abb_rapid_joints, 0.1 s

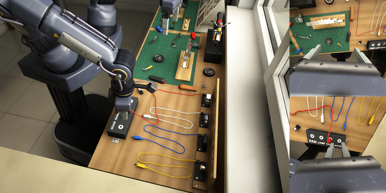R joints 30 29 25 107 -37 54 -8, 421 -285 879, -6 5 -100, 42 -90 -7, 24. L joints -21 23 0 99 -20 67 31, 430 117 1007, 0 0 -100, 0 -100 0, 110. Torso joints 495. Base. Camera 686 -703 1486, -28 62 -73, 91 41 0
T_ROB_R: MoveAbsJ [30.0,29.2,25.0,106.6,-37.1,54.3,-7.9], vmax, fine, tool0;
T_ROB_R: g_MoveTo 23.6;
T_ROB_L: MoveAbsJ [-21.0,22.8,0.2,99.4,-20.5,66.6,30.8], vmax, fine, tool0;
T_ROB_L: g_MoveTo 110.0;
Set_torso [495.2];
Set_base [0.0,0.0,0.0];

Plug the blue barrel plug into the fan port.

T_ROB_R: MoveAbsJ [24.0,38.5,21.3,96.0,-39.2,65.6,-4.3], vmax, fine, tool0;
